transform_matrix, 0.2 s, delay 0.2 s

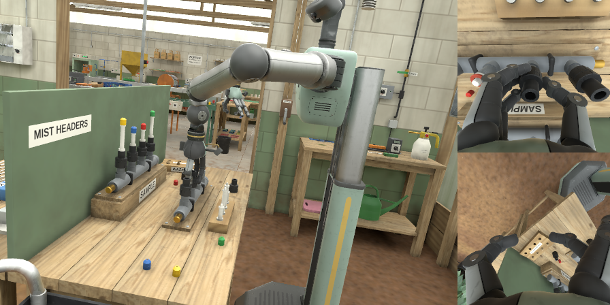R 436 -400 283, 1 0 -100, -78 62 0, 47, tips 0 -33 129, 23 103 129, 0 31 130, -23 103 129. L 471 287 113, 0 -1 -100, 9 100 -1, 30, tips 0 20 143, 23 -13 144, 0 -28 147, -23 -11 144. Base. Camera 238 1387 483, 10 -97 -22, -98 -13 12
right matrix: -0.623 -0.783 0.005 0.436 -0.783 0.623 0.002 -0.400 -0.005 -0.003 -1.000 0.283; gripper: 0.047; thumb: 0.000 -0.033 0.129; index: 0.023 0.103 0.129; middle: 0.000 0.031 0.130; ring: -0.023 0.103 0.129
left matrix: -0.996 0.088 -0.001 0.471 0.088 0.996 -0.006 0.287 0.001 -0.006 -1.000 0.113; gripper: 0.030; thumb: 0.000 0.020 0.143; index: 0.023 -0.013 0.144; middle: 0.000 -0.028 0.147; ring: -0.023 -0.011 0.144
base: 0.000 0.000 0.000

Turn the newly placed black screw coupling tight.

right matrix: -0.623 -0.782 0.005 0.436 -0.782 0.623 0.002 -0.401 -0.005 -0.003 -1.000 0.283
left matrix: -0.590 0.807 -0.003 0.475 0.807 0.590 0.001 0.285 0.002 -0.002 -1.000 0.114; gripper: 0.015; thumb: 0.000 -0.012 0.126; index: 0.023 -0.001 0.140; middle: 0.000 0.004 0.136; ring: -0.023 -0.001 0.140
